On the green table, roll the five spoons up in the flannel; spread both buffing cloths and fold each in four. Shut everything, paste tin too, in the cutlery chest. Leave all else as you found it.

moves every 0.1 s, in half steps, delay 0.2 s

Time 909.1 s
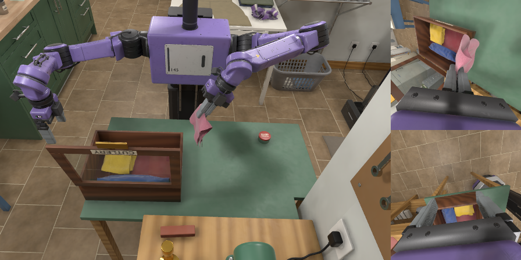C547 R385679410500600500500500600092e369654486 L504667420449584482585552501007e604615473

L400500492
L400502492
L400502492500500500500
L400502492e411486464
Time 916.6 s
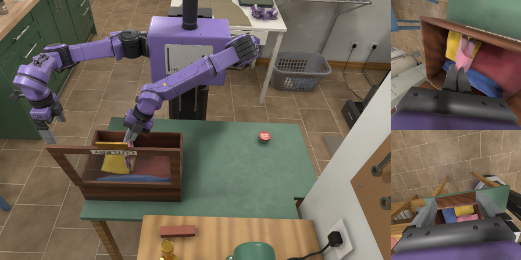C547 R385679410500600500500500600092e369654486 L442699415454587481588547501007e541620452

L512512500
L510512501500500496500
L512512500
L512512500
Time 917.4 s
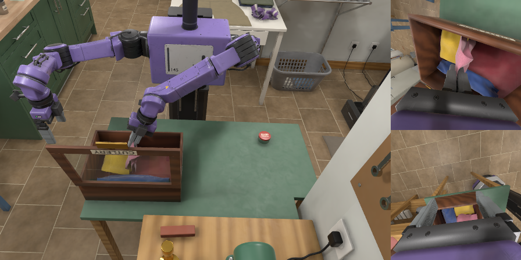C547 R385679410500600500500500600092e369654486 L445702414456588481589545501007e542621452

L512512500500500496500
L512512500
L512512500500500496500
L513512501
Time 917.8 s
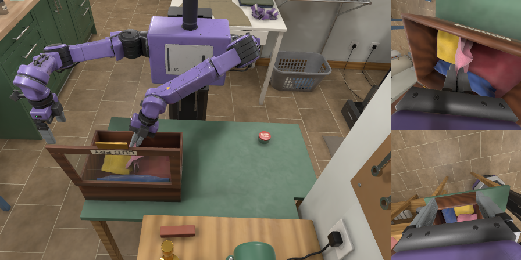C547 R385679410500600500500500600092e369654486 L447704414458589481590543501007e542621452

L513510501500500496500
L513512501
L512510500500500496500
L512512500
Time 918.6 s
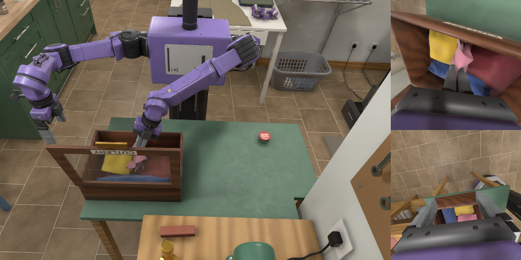C547 R385679410500600500500500600092e369654486 L451708415462590481592539501007e542621452

L513510499500500496500
L513512499501500494500
L512512500
L513512501500500496500
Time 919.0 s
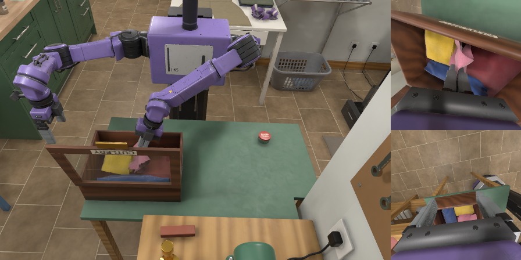C547 R385679410500600500500500600092e369654486 L453710415464591481593537501007e543621452

L513512501500500496500
L513512501500500496500
L512510500
L512510500500500496500
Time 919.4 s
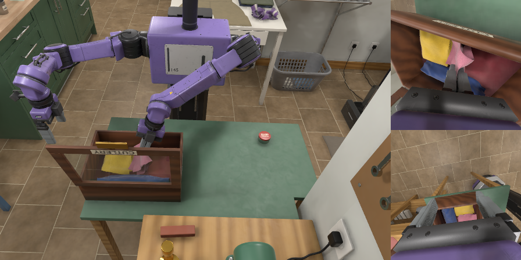C547 R385679410500600500500500600092e369654486 L455712415466592481594535501007e543621452

L512510500
L513512501500500496500
L513512501
L513512501500500496500
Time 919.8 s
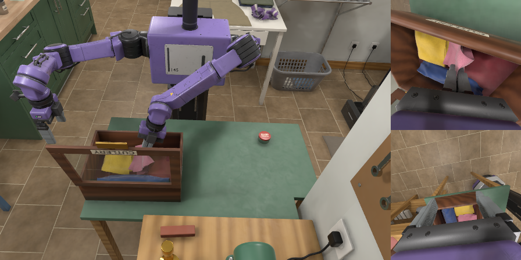C547 R385679410500600500500500600092e369654486 L457713415468593481594533501007e543621452

L512510500500500496500
L512510500501500494500
L512512500
L514512500500500496500
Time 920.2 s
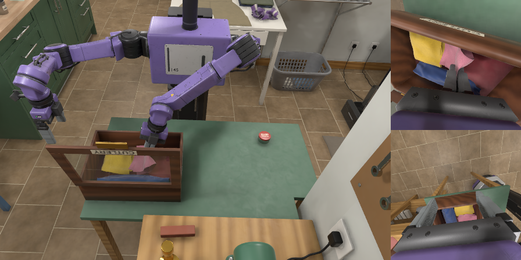C547 R385679410500600500500500600092e369654486 L459715415470593481595531501007e542621452

L514512500500500496500
L514510500500500496500
L513510501e504506495
L513510501500500496500
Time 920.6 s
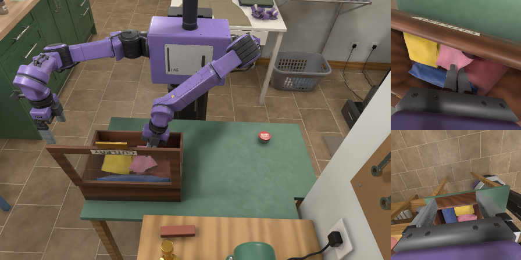C547 R385679410500600500500500600092e369654486 L461717415472594481596529501007e542621452

L512512500
L513512499500500496500
L514512500
L514510500501500494500
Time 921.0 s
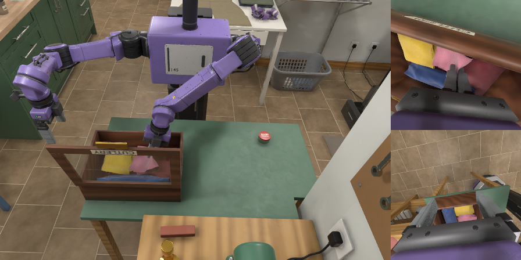C547 R385679410500600500500500600092e369654486 L463719415474595481596527501007e543621451

L514510500
L514510500
L514510500500500496500
L512508500
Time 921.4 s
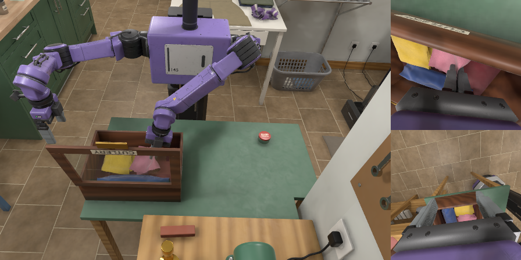C547 R385679410500600500500500600092e369654486 L465721415476595481597525501007e543622451

L510508501500500496500
L507506500
hold
hold
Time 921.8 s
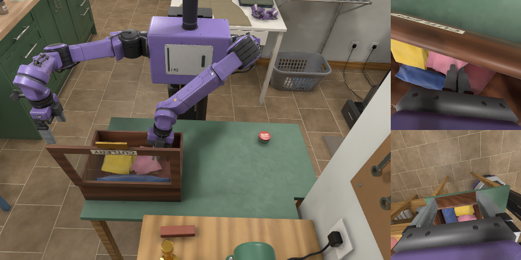C547 R385679410500600500500500600092e369654486 L466722415478596481597523501007e543622451

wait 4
L503498501
L506498501501500497513
L510498501501500494500
L512498500499500491509
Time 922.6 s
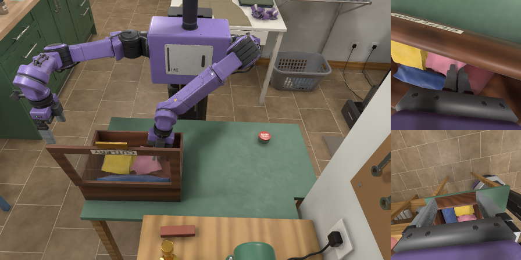C547 R385679410500600500500500600092e369654486 L467722415478596481597522501009e543621451

L512498500500500488500
L514498500499500487508
L514496500500500486500
L516496499500500486506
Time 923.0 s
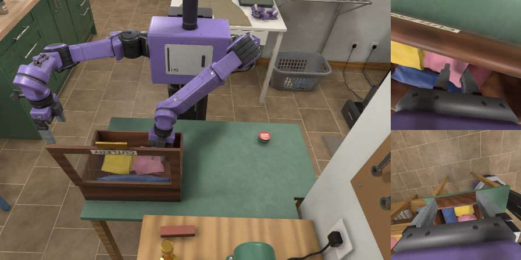C547 R385679410500600500500500600092e369654486 L469722415483597481598518501037e542621452

L514494500500500488500
L514494500501500490503
L513494501499500491500
L510492501500500493500
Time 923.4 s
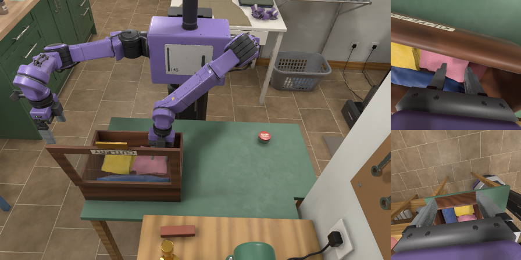C547 R385679410500600500500500600092e369654486 L471721415490598481599511501046e540620453

L510492501
L507492500500500496504
L507492500
L504492500500500496505e503502498
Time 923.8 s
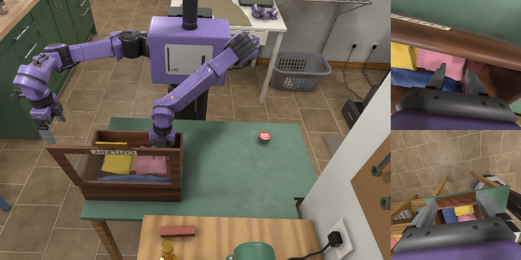C547 R385679410500600500500500600092e369654486 L472720415493598481600507501050e540619453

L504486500e506498498
L507476500501500494505
L507464500502500496500
L507454500505500497505
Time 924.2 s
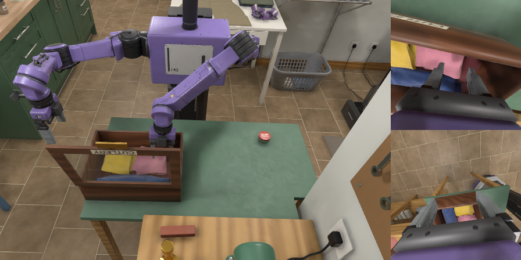C547 R385679410500600500500500600092e369654486 L473719415495598481600505501060e541618454

L507446500505500497500
L504440500507500496505
L503438501507500496500
L503438501508500497504e518488505
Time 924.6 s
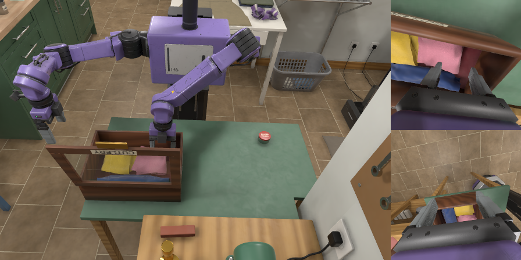C547 R385679410500600500500500600092e369654486 L474711415497598483600503501070e543615455

L500442500506500498500
L500448500507500496500
L500458500507500496500
L500466500506500498500
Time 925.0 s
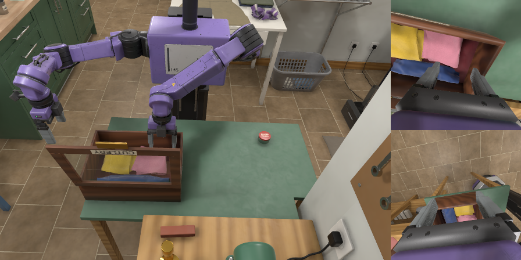C547 R385679410500600500500500600092e369654486 L475702415499599486600501501074e545613456

L500480500504500500500
L500488500
hold
hold
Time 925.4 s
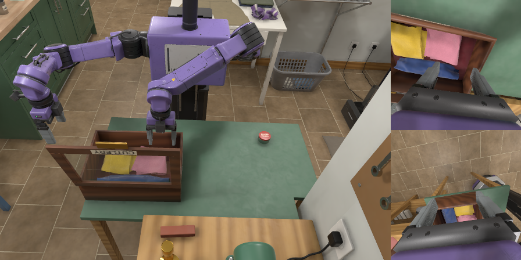C547 R385679410500600500500500600092e369654486 L475697415500599489600500501074e545613456

hold
L517494504502500499500
L536488508504500500500
L565478513509500499500e563480502
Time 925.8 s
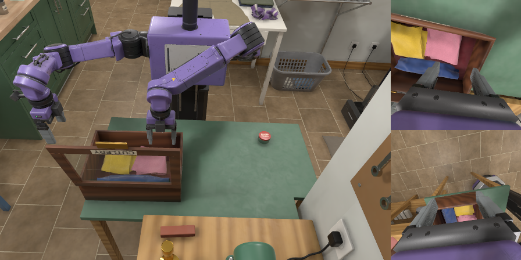C547 R385679410500600500500500600092e369654486 L475696415500599490600500501074e545612456

L586472519512500500500e583478504
L603472524514502500500
L613476528516502499500
L618486532514500500500
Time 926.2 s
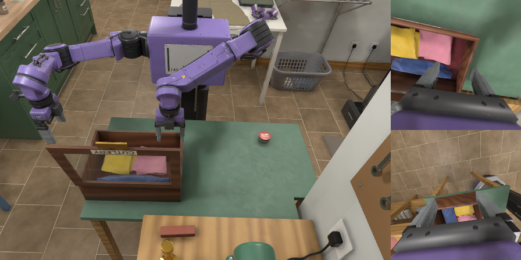C547 R385679410500600500500500600092e369654486 L486692417500600495600500501074e556609457

L618494536512500500500e604488526
L619502538511500498500e606494529
L618506541509500499500e605500535
L620510542509500499500e604504540
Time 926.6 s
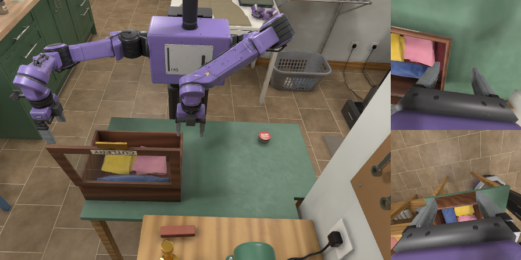C547 R385679410500600500500500600092e369654486 L505691422500600501600500500074e573606461

L619510545509500499500e603508546
L619512545511500498500e600512550
L617512546511500498500e598518554
L617516546509500499500e596524557
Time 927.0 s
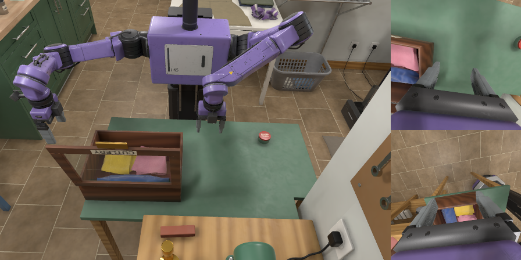C547 R385679410500600500500500600092e369654486 L523692429499600506600501500074e590607468

L616518547509500499500e596530562
L616520547509500499500e592538567
L617522546e590548571
L617526546508500497500e589556576
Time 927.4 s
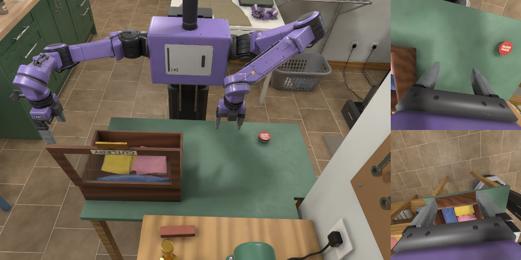C547 R385679410500600500500500600092e369654486 L542695436499599510600501500074e605612478

L617532546508500497500e587568580
L613538547508500497500e582584581
L610544546508500497500e585620586
L604548545506500498500e576656586
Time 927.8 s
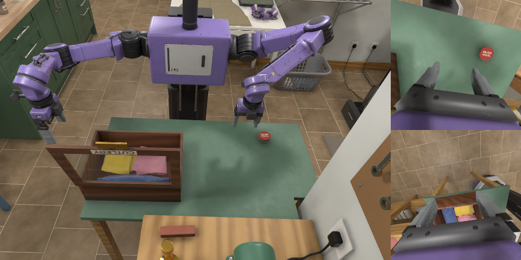C547 R385679410500600500500500600092e369654486 L560699443499599514600501500074e620622491

L599554544506502498500e562690586
L587560537e539690580
L574562531e515668576
L560558523e499622562
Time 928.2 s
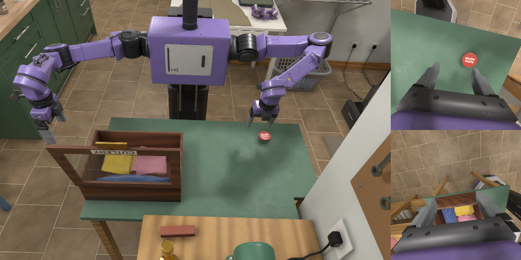C547 R385679410500600500500500600092e369654486 L576707450499599516600501500074e631650505

L545548519502498496500
L529532512
hold
hold
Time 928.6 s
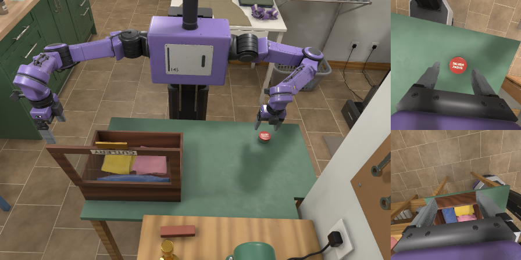C547 R385679410500600500500500600092e369654486 L583715453499598517600501500074e631666513

hold
hold
L502506499
L502512499
L503522498
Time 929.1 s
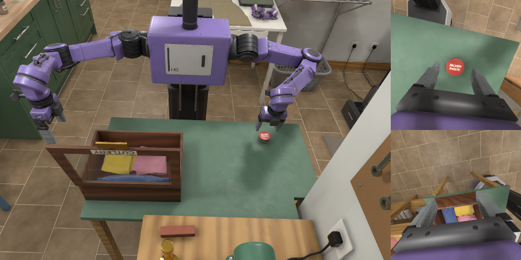C547 R385679410500600500500500600092e369654486 L584716454500598518600500500074e630667514

L502530499
L502536499
L502538499498500501497
L502540499
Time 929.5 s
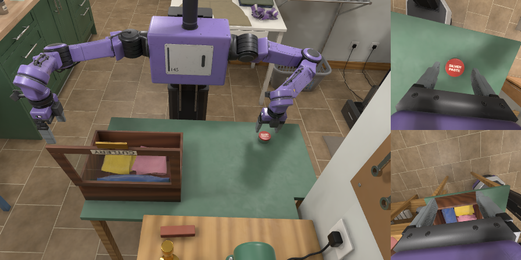C547 R385679410500600500500500600092e369654486 L585719453500598518600500500074e630667514

L503540501
L503538501e496518505
L501534502
L500526500
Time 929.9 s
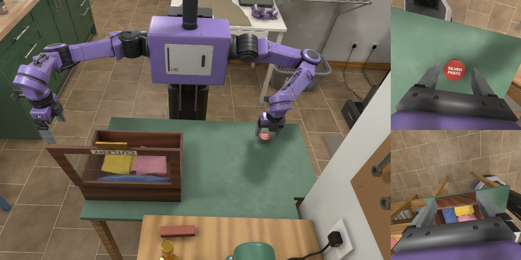C547 R385679410500600500500500600092e369654486 L585726453500598517600500500071e630670515

L500520500
L500512500
hold
hold
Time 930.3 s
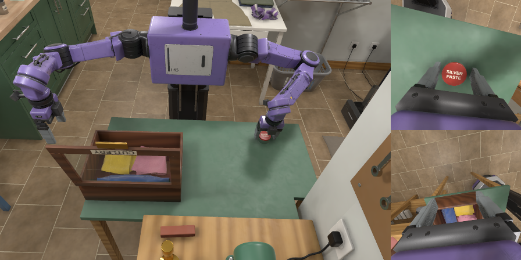C547 R385679410500600500500500600092e369654486 L585730454500598517600500500071e630671515

L500500500500500500495
hold
L500500500500500500495
hold
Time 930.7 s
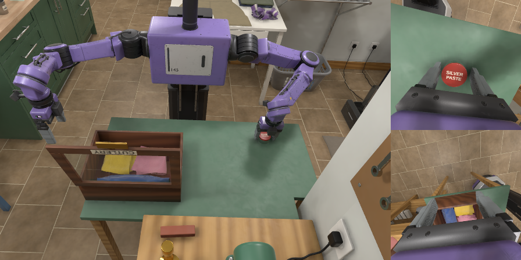C547 R385679410500600500500500600092e369654486 L585730454500599517600500500066e630671515

L500500500500500500495
hold
L500500500500500500495
hold
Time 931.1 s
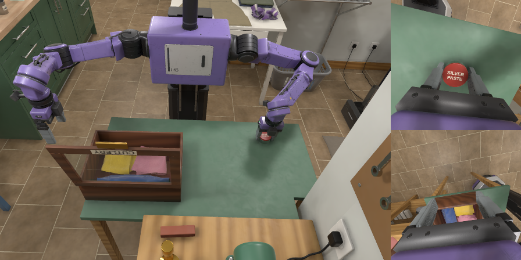C547 R385679410500600500500500600092e369654486 L585730454500599517600500500056e630671515

L500500500500500500495
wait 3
L499484498500502500500
L497466495500504500500
L489444490500510500500
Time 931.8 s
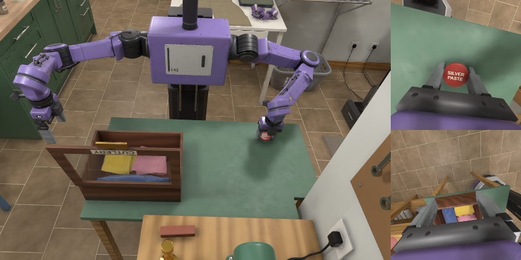C547 R385679410500600500500500600092e369654486 L585730454500599517600500500053e630671515

L479428485502518499500
L463420479502528499500
L447420472502536499500e496348415
L432424468500540500500e477344408
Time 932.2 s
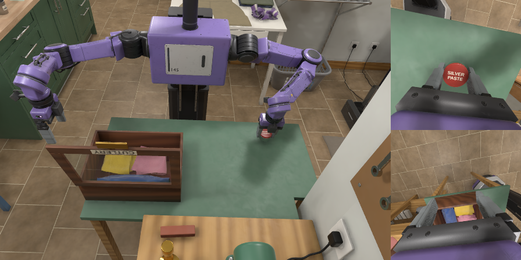C547 R385679410500600500500500600092e369654486 L583722452501598517600500494053e631660509

L416430466501542502500e460360404
L411436464499544503500e445372407
L409440465499544503500
L409444465499546503500
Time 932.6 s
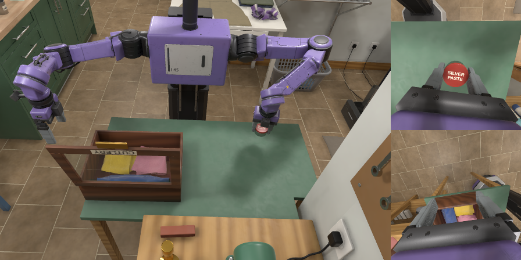C547 R385679410500600500500500600092e369654486 L573710447506598517596499473053e626636494

L407446466499546503500
L405448466501546502500
L404450464500544500500
L402454465500544500500e421456432
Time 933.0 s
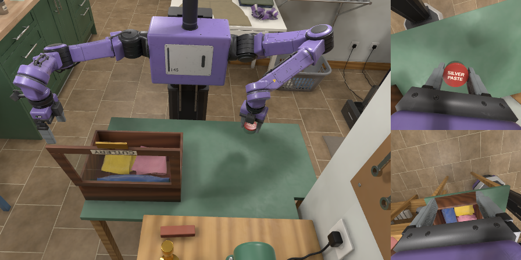C547 R385679410500600500500500600092e369654486 L559701441509598515587499450053e615622482

L399460465499544503500
L398466466499546503500
L398474466499546503500
L398482466499544503500e416492439
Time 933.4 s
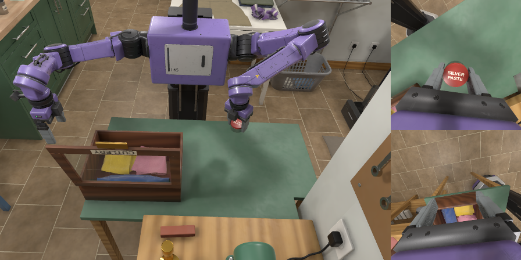C547 R385679410500600500500500600092e369654486 L544694436513598513572499431053e602615471

L396488464499544503500e415500441
L394492461499544503500e413508442
L395494458498544501500e409510446
L393494459498544501500e407514450
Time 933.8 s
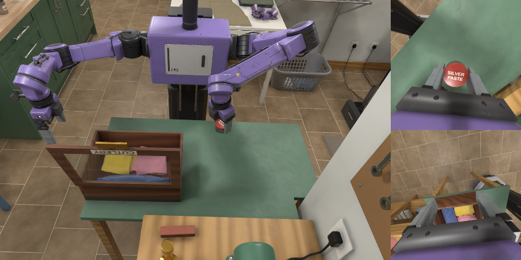C547 R385679410500600500500500600092e369654486 L527691430515598510553500416053e589614462

L394496461498544501500e405518456
L394496461499544503500e406522460
L395498462499542503500e406526465
L395502465499540503500e405530470
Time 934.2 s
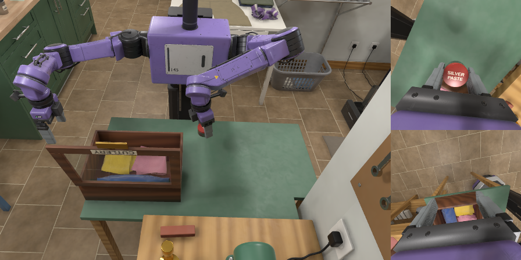C547 R385679410500600500500500600092e369654486 L511690424517598506532500405053e573616454

L395512470498536501500e403534474
L397532473498530501500e402542477
L404550476498524501500e408552478
L429568481498518501500e431556480
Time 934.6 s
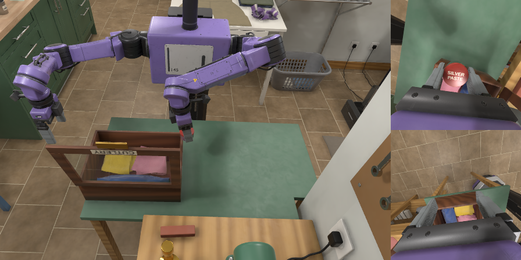C547 R385679410500600500500500600092e369654486 L494691419518598503511501401053e558621450

L456580487498512501500
L481586493
L495586496
L501578497
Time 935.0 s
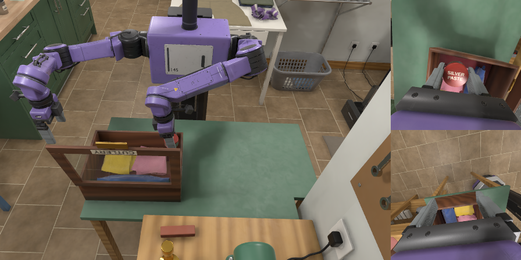C547 R385679409500600500500500600092e369654486 L483701416518598501501500400053e548629447

L502564499e498536489
L500540500
L500520500
hold
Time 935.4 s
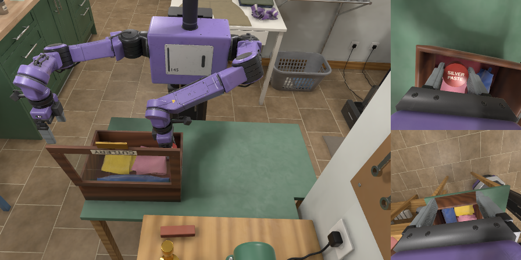C547 R385679410500600500500500600092e369654486 L483713416518598500501500400053e547635445

hold
hold
hold
L503502501
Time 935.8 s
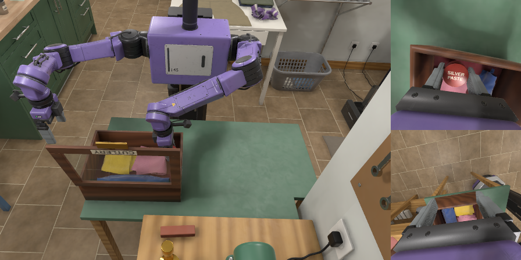C547 R385679410500600500500500600092e369654486 L483715416518598500501500400053e548635445

L503504501
L506506501
L506508501
L506510501
L504512500
L504514500501500502500
